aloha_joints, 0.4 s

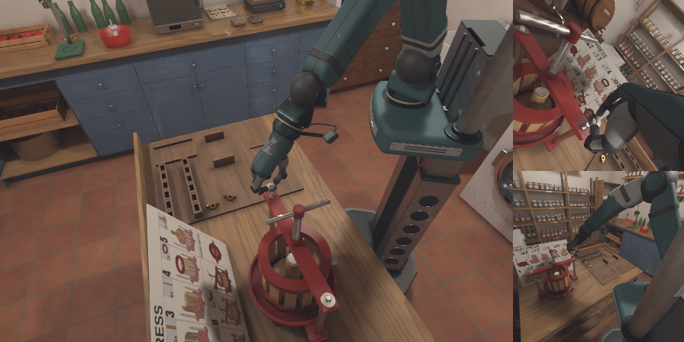R joints -50 22 110 9 -1, 417 443 261, 3 1 -100, 63 77 3, 12, tips 17 25 107, 18 59 109, 6 45 65. Torso joints 753. Base. Camera 330 877 774, 18 -68 -71, -98 -21 -5
[-0.867, 0.386, 1.921, 0.162, -0.022, 0.13, 0.017, 0.025, 0.107, 0.018, 0.059, 0.109, 0.006, 0.045, 0.065, 0.753, 0.000, 0.000, 0.000]

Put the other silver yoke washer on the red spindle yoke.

[-0.867, 0.406, 1.934, 0.130, -0.022, 0.00, 0.015, 0.027, 0.105, 0.019, 0.054, 0.106, 0.006, 0.045, 0.065, 0.753, 0.000, 0.000, 0.000]
